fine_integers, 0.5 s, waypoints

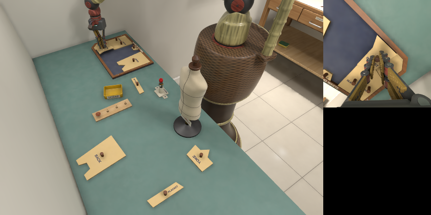R 575 -576 57, -1 0 -100, 77 -64 -1, 12. Base. Camera 790 725 852, -29 -59 -75, -89 45 -1
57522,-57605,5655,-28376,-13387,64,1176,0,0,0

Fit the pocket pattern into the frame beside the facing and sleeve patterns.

57440,-57609,5338,-28398,-13377,-4,703,-2,-14,0
